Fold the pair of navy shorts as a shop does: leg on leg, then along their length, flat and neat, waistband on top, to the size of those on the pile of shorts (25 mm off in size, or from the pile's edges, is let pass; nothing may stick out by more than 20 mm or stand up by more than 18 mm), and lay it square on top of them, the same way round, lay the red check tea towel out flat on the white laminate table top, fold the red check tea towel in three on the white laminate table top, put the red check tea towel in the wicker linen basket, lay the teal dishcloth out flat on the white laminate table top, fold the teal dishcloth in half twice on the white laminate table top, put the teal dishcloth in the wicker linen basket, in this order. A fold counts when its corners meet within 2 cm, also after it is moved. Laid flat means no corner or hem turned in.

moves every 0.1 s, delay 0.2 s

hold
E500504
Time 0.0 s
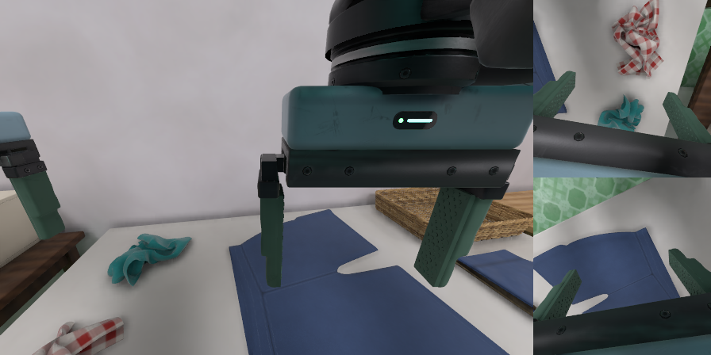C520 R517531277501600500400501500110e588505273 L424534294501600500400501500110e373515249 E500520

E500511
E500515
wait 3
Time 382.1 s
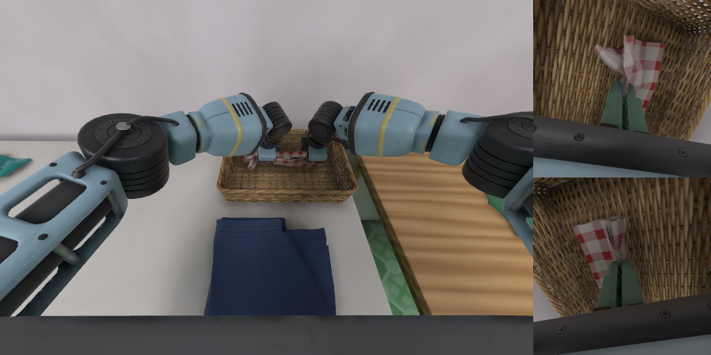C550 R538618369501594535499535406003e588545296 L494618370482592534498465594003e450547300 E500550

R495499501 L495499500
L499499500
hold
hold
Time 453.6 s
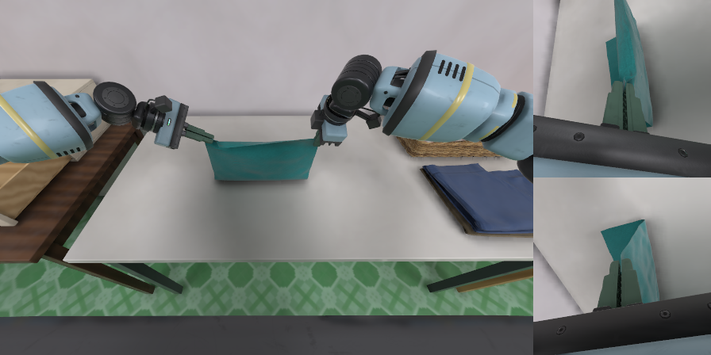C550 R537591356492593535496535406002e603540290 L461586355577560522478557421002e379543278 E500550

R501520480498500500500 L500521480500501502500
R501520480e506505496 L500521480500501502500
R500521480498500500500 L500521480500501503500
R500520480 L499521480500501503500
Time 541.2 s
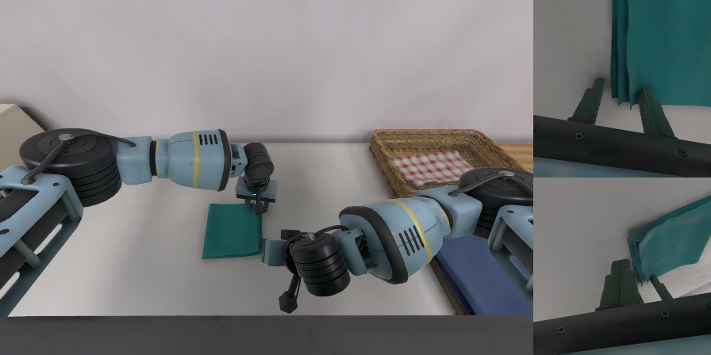C550 R505624293470586542405470492000e595566290 L493634328498600500401498514043e427553300 E500550

R498501501501501505500 L500500501500495500500
R496502501501502510500 L500500503500490500500
R496503501502502512500e513510490 L500500503500488500500
R495503502502502512500e512510490 L500500503500489500500
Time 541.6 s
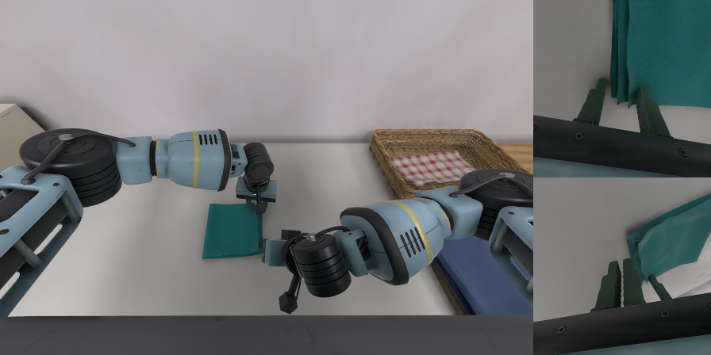C550 R504624293468584543406468492013e596567289 L493634328498600500401498510036e427553300 E500550

R495504503502502511500 L500500502500493501500
R495504504501502512500 L501500501500496501500
R496504504501502512500
R496504505502501512500 L501501500
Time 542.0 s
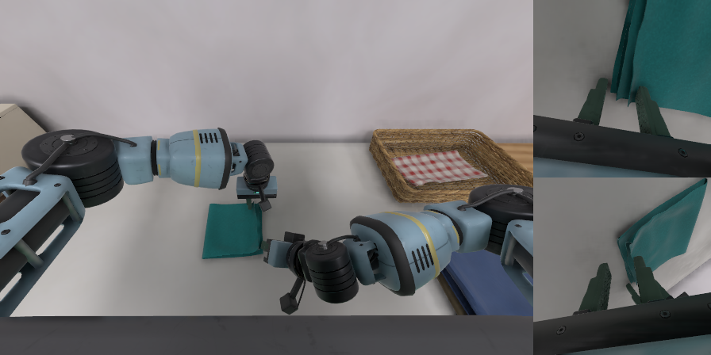C550 R502625294455577546412452495030e601571285 L493634330498600500400498495036e428554300 E500550

R495504505502501511500 L501501500
R495503504501501510500 L501501500
R495503503500501507500 L501502501
R496503503 L500503500
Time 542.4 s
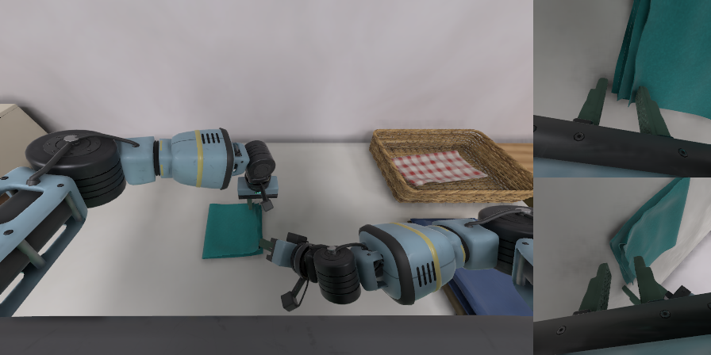C550 R500627296444567549422438495030e606577278 L493634330497600500400497494036e429554300 E500550

R497502501
hold
L500501500
hold
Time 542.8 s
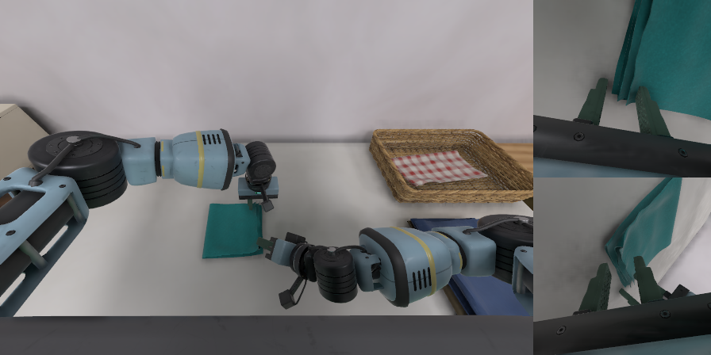C550 R499628297440563549426433496030e607580276 L493635330497600500400497494036e429554300 E500550

L500501500500500499492
L498501500500500500500
L496501500500500500492e498496500
L495501500500500501500
L496501500500500501492
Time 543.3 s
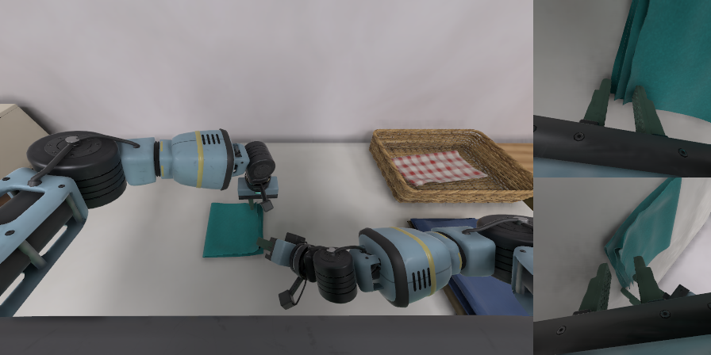C550 R498628297440563549426433496030e607580276 L493635330498600500400498494028e429554300 E500550

L496501500500500501500
L496501500500500502500
L497501500
hold
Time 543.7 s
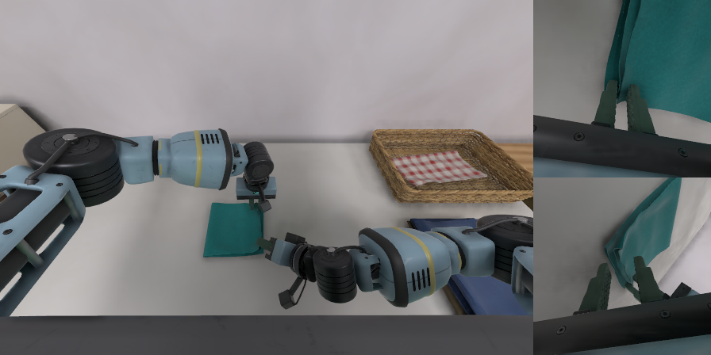C550 R498628297440563549426433496030e607580276 L491635330496600500400496494014e428553300 E500550

L499501500
hold
L499501500500500500494
L498501500499500501500
L498501500499500502497
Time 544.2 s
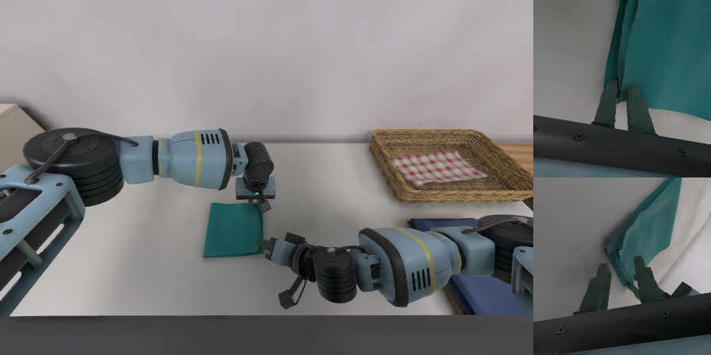C550 R498628297440563549426433496030e607580276 L491635330495600500400495494013e428553300 E500550

L498501500500500502500
L498501500500500502497
L498501500500500502500
L498501500500500503500
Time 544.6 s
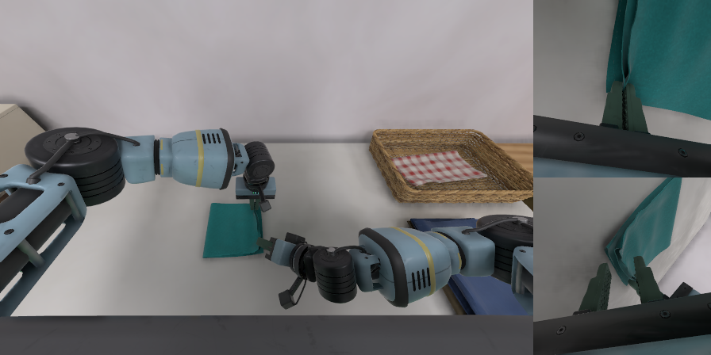C550 R498628297440563549426433496030e607580276 L490635330492600500400492494003e429553300 E500550

L498501500500500503500
L498501500500500502500
hold
L499501500500500501500
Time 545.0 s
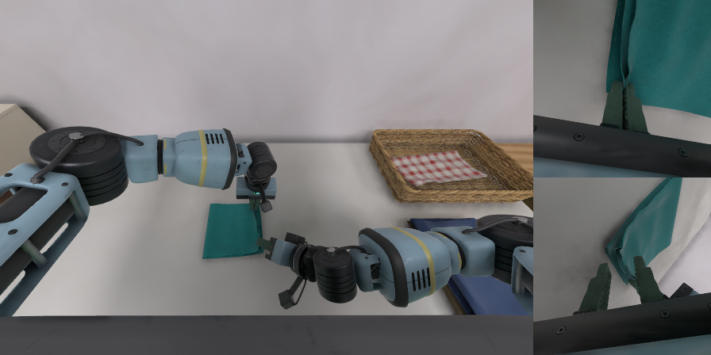C550 R498628297440563549426433496030e607580276 L489635329489599499401489494003e430553300 E500550

hold
hold
L499499500500500503500
R499501501500499500500 L499498500499500506500
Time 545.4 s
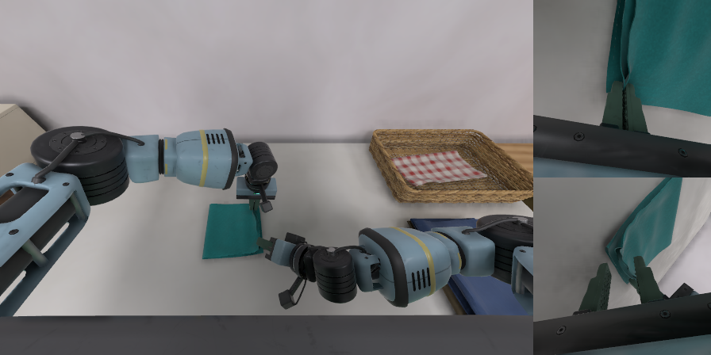C550 R498628297440563549426433496030e607580276 L489635329488599499401488494003e431553300 E500550

R499501500499499500500 L499497500499500510500
R498501500499499500500 L499495500499500512500
R498501500499499500500 L500494500498500513500
R498501500498499500500 L500494500498499514500
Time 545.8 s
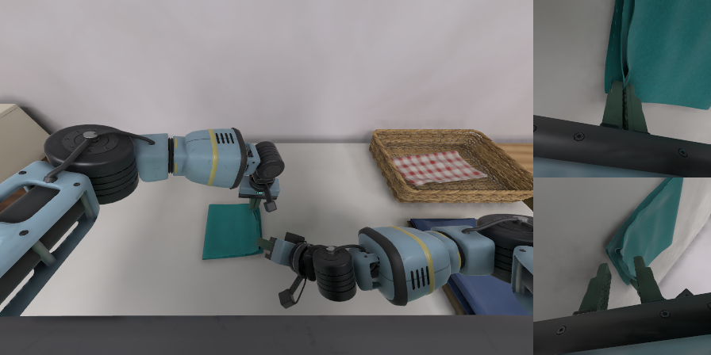C550 R498628297440564548426433496030e607580277 L489634329477597498403477494003e435552301 E500550

R498501499498498500500e498494505 L500495499499499514500
R499501500 L500495499499500514500
R499501500499499500500 L500495500498500513500
R499501500498499500500 L500495500498500513500
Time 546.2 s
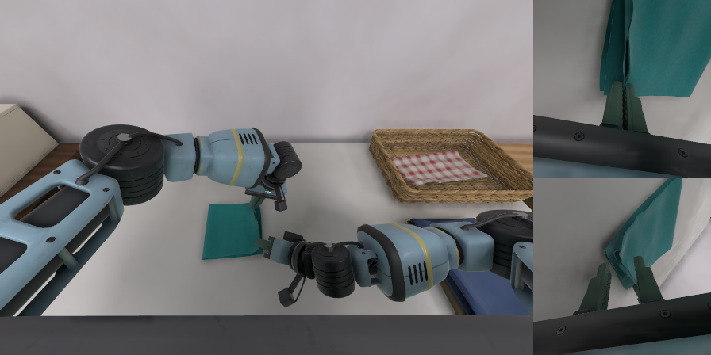C550 R497629297439564546426433496030e606579278 L489632329460592496408460494003e447552300 E500550

R498501500498498500500 L500495499499499514500
L500494499499499513500
R499501499499499499500 L500495499499500511500
L500496499500500508500
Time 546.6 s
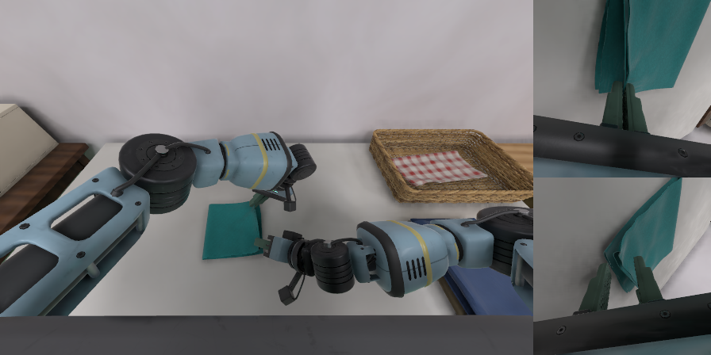C550 R497629297438565543426433496030e606577279 L489630329441580493420440495003e459554297 E500550

R499501500 L500498500500500504500
hold
R500500500
hold
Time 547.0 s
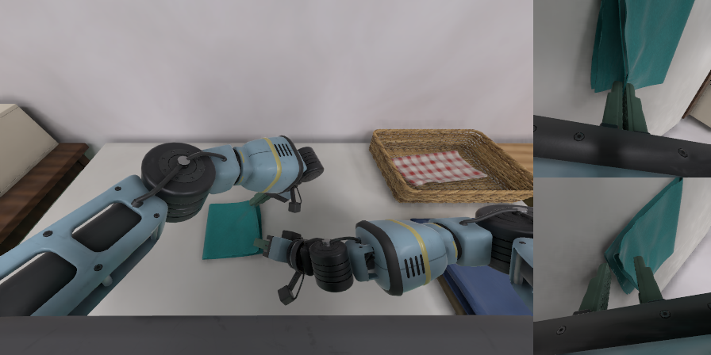C550 R496629297438566542426433496030e605577279 L489628329434574492426433495003e466556294 E500550

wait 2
R498501500498498501500
R496502499496496502500
R495503499496497501500
R493503499497498500500
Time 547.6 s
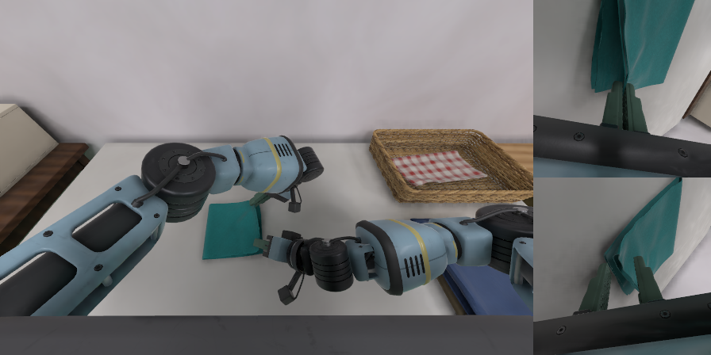C550 R496629297438566542426433496030e605576280 L489628329434574492426433495003e466556294 E500550

R492502499
R492502499
R492501499
R492501499
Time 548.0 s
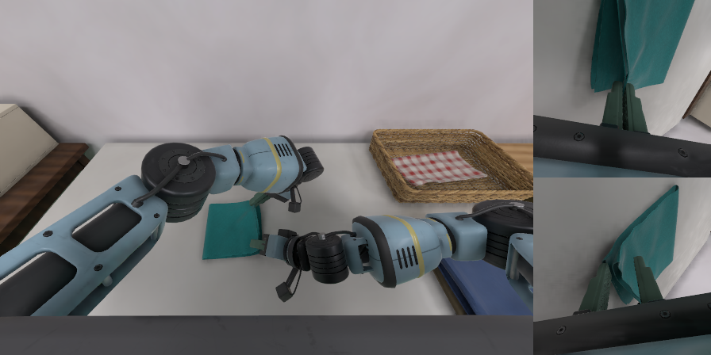C550 R493631297435567536427432496030e604576281 L489628329434574492426433495003e466556294 E500550

R493501500
R494501499
hold
hold
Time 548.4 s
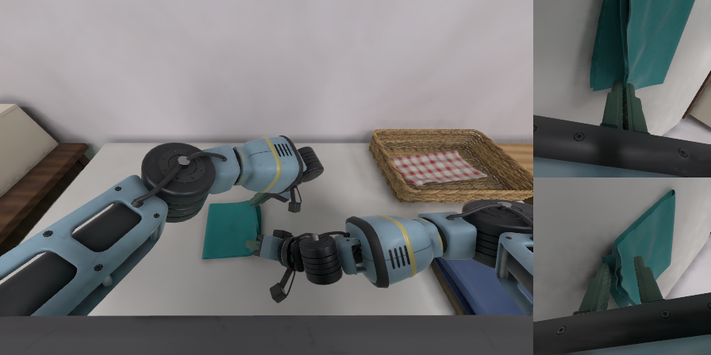C550 R491631296436568536427432496030e601577282 L489628329434574492426433495003e466556295 E500550

hold
R500501500500499501492
hold
R502501501500500500492
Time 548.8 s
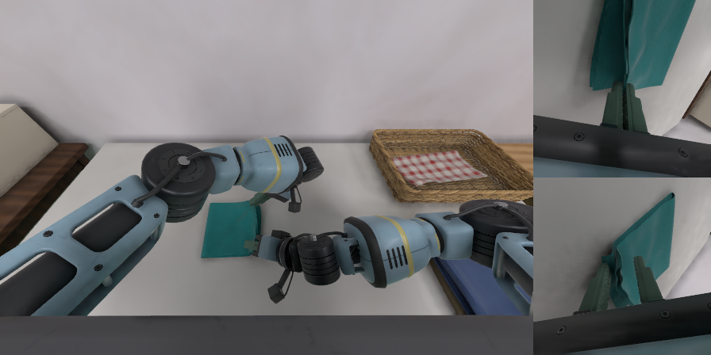C550 R490631296435568536427432496028e600577282 L489628329434574492426433495003e466556294 E500550

R503500501
R504500500500500500494e503496500
R503501500e503496500
R503501500500500500497
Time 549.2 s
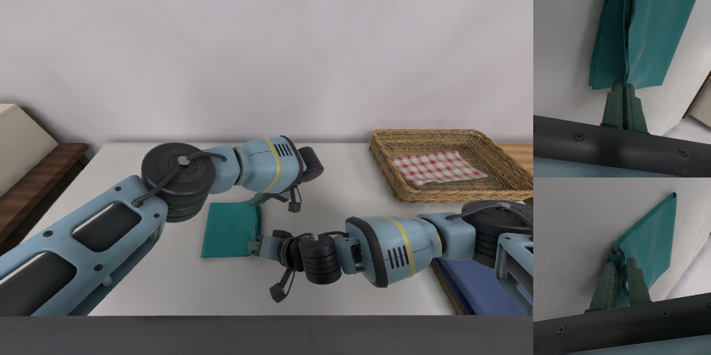C550 R490631296435567535427432496014e601577282 L489628329434574492426433495003e466556294 E500550

R502501500
hold
hold
R500500501500500500497
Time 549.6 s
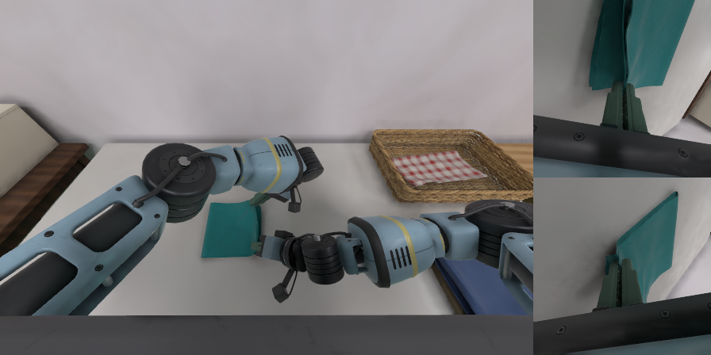C550 R492632296435567535427432496003e602576282 L489629329434574492426433495003e466557294 E500550

hold
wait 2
R498494499500500501500 L498496499500500501500
R496487499 L495490499500500502500
R493479499500500502500 L492484499500500503500e495486505
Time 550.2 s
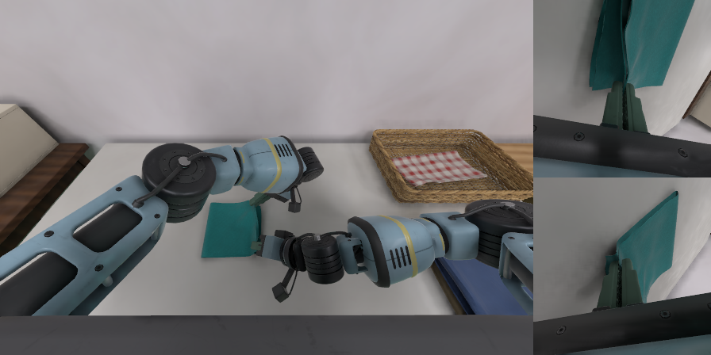C550 R492632297435567535427432496003e602576282 L489629329434574492426433495003e466557294 E500550

R490474499500500503500 L490480499500500504500
R487472498500500503500e492489510 L487478499499500504500
R485473498500500503500 L485478498499499504500
R482475498499500504500 L482479498500499504500
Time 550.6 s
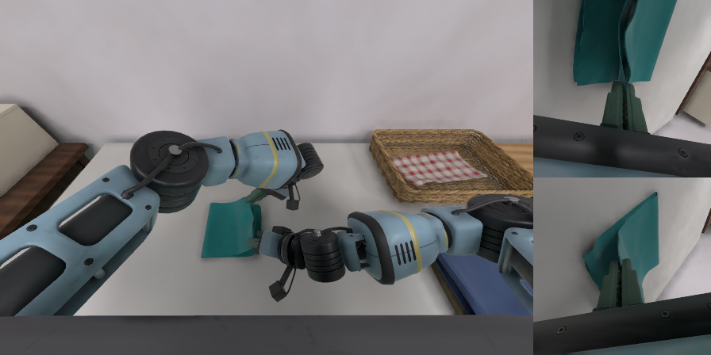C550 R489623296433565535429430495003e601574284 L486622328431572493428430495003e464551296 E500550

R479477498499500504500 L480480498500500505500
R478479498500500504500 L478480498499500504500e485477504
R476480498500500504500 L476481498499500504500e486474503
R474482497500500505500 L474482498500500505500
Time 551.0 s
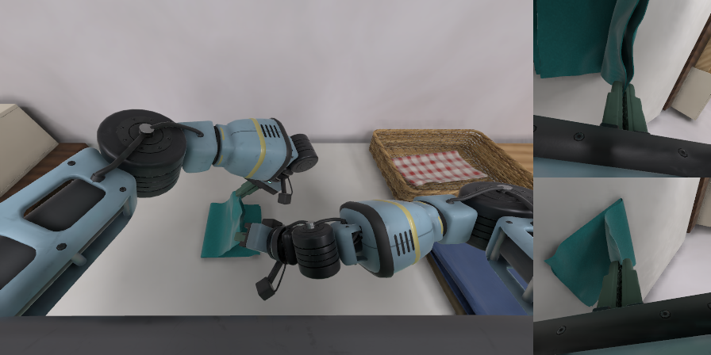C550 R481612295430562535433426496003e596571288 L478613328426567492433426496003e457545299 E500550

R473485497500500506500e477503507 L473485497500499506500e485482502
R472488497500500506500 L472487497499499506500e488480500
R472489497500500506500 L473489497499500506500e487482499
R477491497499500505500 L477491498500500505500
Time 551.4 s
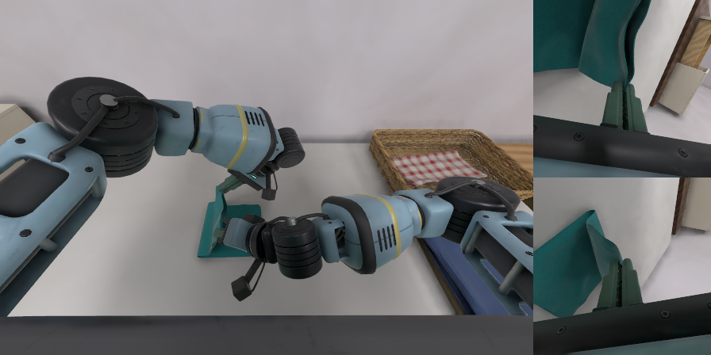C550 R470605294426557535438422496003e586571291 L467605327422562492438422496003e450535300 E500550

R483495498499500504500 L483495498500500504500
R492497500 L491497499
R498499500 L498499500
hold
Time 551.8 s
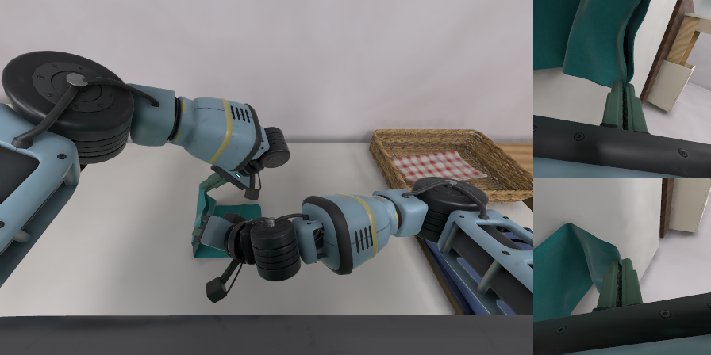C550 R461601294422553534443418497003e578574292 L458602326418557492443418496003e445530300 E500550

hold
L500500500
hold
hold
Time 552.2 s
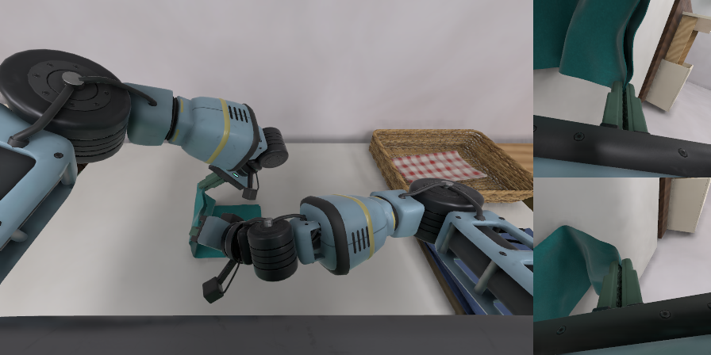C550 R460601294421552534444417497003e578574292 L457602326417556492444417496003e444530300 E500550

hold
hold
hold
hold
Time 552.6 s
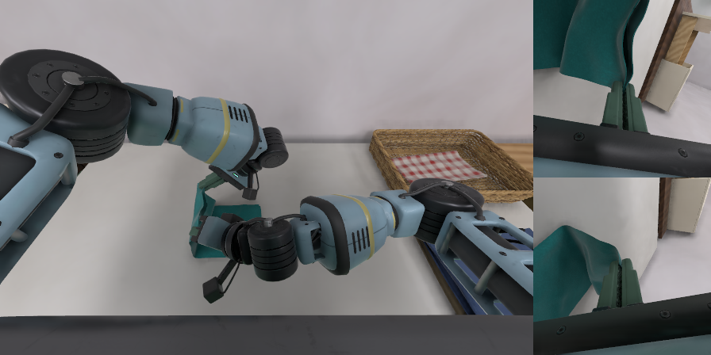C550 R460601293422552534444417497003e578574292 L457602326417556492444417496003e444530300 E500550

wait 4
R505502500500500499500 L505502500500500499500
R511504501500500498500 L512504501500500498500
R519506501500500497500 L519507501500500497500
R523508501501500496500 L523509501500500496500
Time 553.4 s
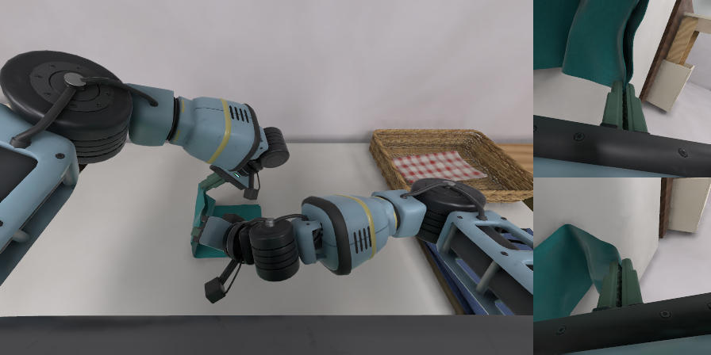C550 R461601293422552534444418497003e578574292 L457602326418556492444417496003e445530300 E500550

R525510502501500495500e520493498 L525510502500500495500
R524511502500500495500e519492498 L525511502500500495500
R522514502500500495500e518494496 L523513502501500495500
R521516502500500495500e516497495 L522516501501501495500
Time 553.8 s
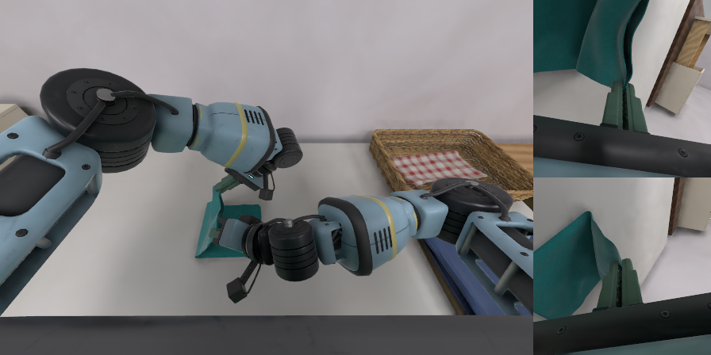C550 R470604294425556535439421496003e586573291 L467605326421561491439421496003e450534300 E500550

R519518501500500495500e514500494 L521518501501501495500
R517520501500500496500e512502494 L519520501500500495500
R516520501500500496500 L518519502500500495500
R516520501500500495500 L517520501500500496500
